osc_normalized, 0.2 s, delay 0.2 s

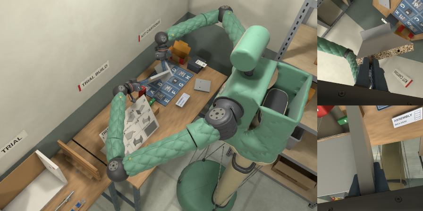R 587 -192 1190, -40 38 -84, -32 -91 -26, 16. L 631 4 1231, -32 -91 -26, 86 -17 -48, 6. Base. Camera 39 1030 2596, 25 -53 -81, -88 -47 4

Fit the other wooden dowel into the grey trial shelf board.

[0.000, 0.000, 0.000, 0.000, 0.000, 0.000, 1.00, 0.007, 0.019, 0.007, 0.000, 0.000, 0.000, 0.67, 0.000, 0.000, 0.000]
